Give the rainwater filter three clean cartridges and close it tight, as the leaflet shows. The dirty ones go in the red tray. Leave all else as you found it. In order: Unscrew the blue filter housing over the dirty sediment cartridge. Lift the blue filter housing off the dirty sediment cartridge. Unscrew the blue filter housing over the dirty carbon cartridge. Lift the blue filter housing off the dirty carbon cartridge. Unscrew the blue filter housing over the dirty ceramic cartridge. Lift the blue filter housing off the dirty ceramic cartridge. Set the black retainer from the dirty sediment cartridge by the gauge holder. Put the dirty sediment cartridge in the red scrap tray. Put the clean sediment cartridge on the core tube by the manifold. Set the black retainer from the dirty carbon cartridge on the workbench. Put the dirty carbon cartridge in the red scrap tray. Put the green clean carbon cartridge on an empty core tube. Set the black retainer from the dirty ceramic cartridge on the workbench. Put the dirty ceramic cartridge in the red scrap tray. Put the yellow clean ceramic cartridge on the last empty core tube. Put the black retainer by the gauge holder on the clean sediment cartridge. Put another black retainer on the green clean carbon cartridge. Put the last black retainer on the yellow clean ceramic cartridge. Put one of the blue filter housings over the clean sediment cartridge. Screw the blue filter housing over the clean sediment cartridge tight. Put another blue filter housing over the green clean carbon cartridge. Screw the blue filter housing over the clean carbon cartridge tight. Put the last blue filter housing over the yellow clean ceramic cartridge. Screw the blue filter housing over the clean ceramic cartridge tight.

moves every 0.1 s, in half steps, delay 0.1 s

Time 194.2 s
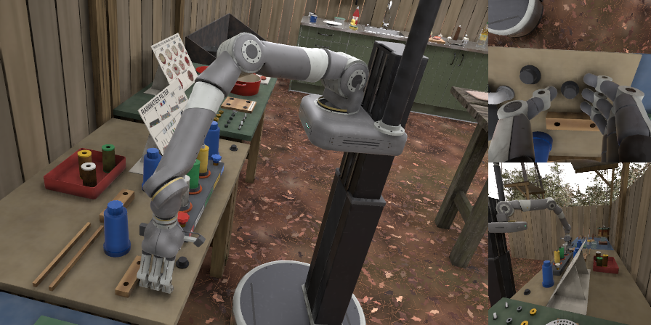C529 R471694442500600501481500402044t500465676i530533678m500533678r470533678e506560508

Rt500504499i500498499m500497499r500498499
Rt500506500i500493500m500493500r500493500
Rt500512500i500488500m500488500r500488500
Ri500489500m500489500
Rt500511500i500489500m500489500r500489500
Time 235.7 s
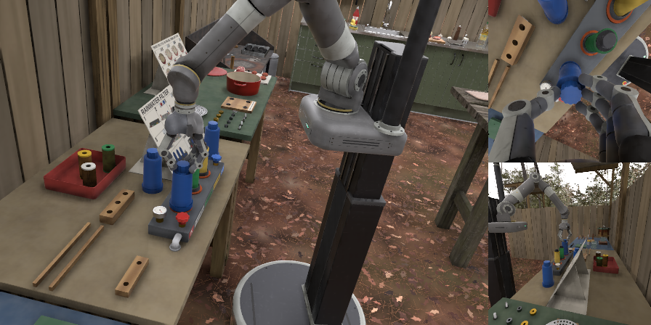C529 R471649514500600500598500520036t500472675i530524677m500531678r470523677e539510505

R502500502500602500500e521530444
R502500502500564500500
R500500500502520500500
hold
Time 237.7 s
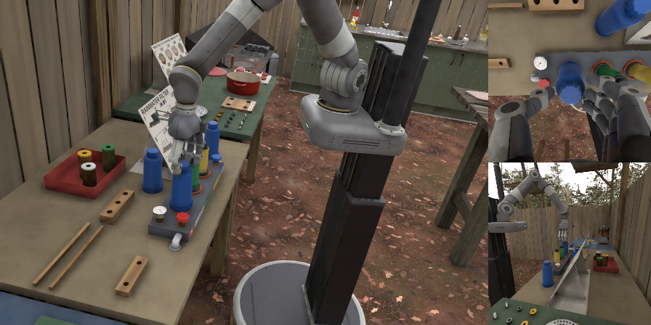C529 R471649514500600501505500600056t500460676i530538678m500539679r470538678e535505518

R502498502498396500500
R502500502500394500500
R500500502500394500500
R500500502500396498500
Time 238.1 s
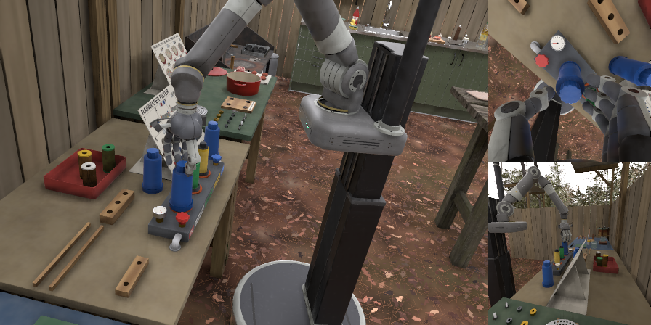C529 R472649514500600500429500571056t500460676i530538678m500539679r470538678e532503528

R500500502500394498500
R500500502500394500500
R500500502500394500500
R500500502500396500500
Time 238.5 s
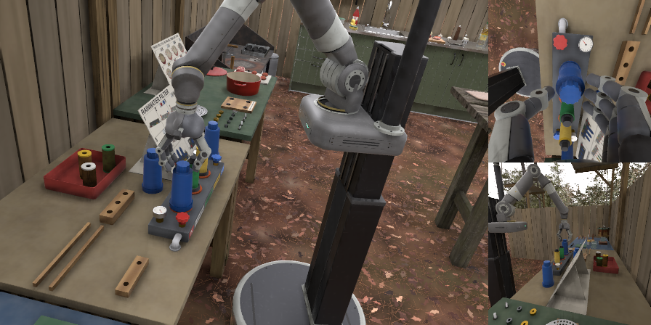C529 R472649514500600500400500495056t500460676i530538678m500539679r470538678e529503536

R500500502500396500500
R500500502500394500500
R498500502500394498500
R498500502500394498500
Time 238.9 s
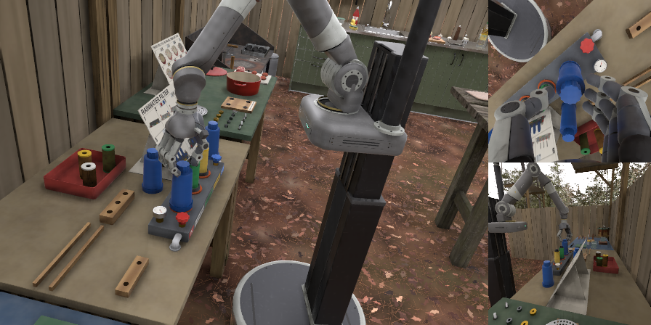C529 R472649515500600500436500423056t500460676i530538678m500539679r470538678e526503544

R498500500500394500500
R500500500500396500500
R498500500500396500500
R498500500500394500500
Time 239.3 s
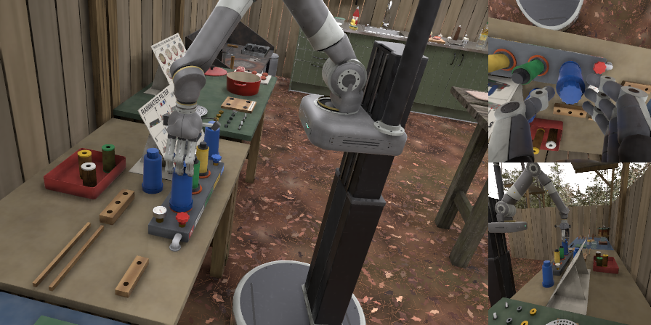C529 R471649515500600500514500401056t500460676i530538678m500539679r470538678e524505552

R498500500500394500500
R498500498500394500500
R500500498500394500500
R500500498500394500500
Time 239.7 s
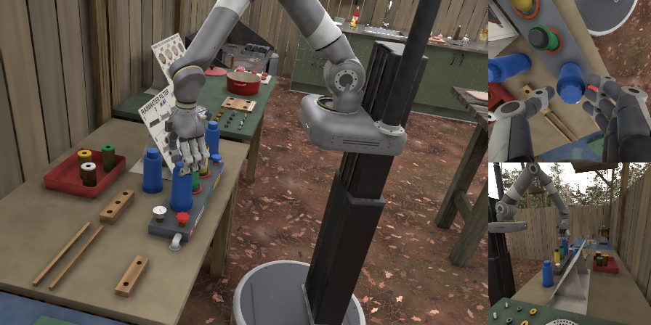C529 R471649515500600500583500444056t500460676i530538678m500539679r470538678e521508560

R500500500500402500500
R500500500500440500500e488514529
hold
hold
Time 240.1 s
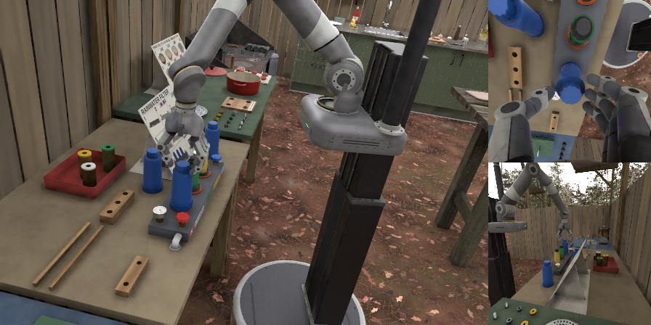C529 R471649514500600500600500499056t500460676i530538678m500539679r470538678e519510566

hold
hold
hold
Rt500508500i500492500m500491499r500491499
Rt500512500i500489500m500487499r500487499
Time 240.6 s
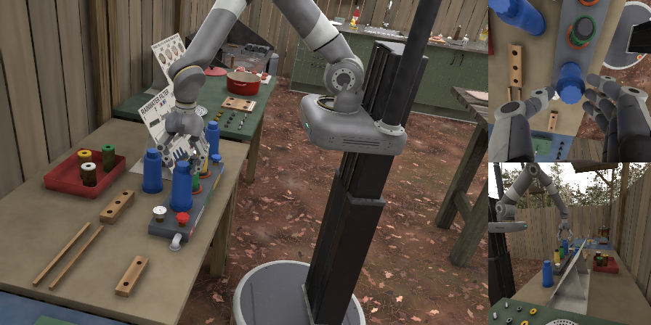C529 R471649514500600500600500498056t500460676i530538678m500539679r470538678e519510565

Ri500489500m500487499
R500500500t500512500i500489500m500493500r500488500
Rt500500499i500501500m500499500r500501500
Rt500506497i500500499m500496498r500500499
